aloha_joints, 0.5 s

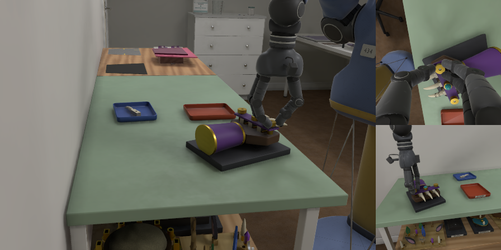R joints 144 -7 -147 104 -19 40 -135, 715 96 922, 0 -1 -100, 90 -45 0, 13, tips 0 -18 176, 15 17 178, -15 19 178. Torso joints 511. Camera 1366 749 1225, -49 -80 -34, -86 51 3
[2.505, -0.125, -2.558, 1.810, -0.335, 0.699, -2.353, 0.08, 0.000, -0.018, 0.176, 0.015, 0.017, 0.178, -0.015, 0.019, 0.178, 0.511]

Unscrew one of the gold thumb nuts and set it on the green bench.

[2.510, -0.124, -2.562, 1.815, -0.326, 0.699, -2.788, 0.00, 0.000, -0.009, 0.173, 0.015, 0.011, 0.176, -0.015, 0.012, 0.175, 0.511]
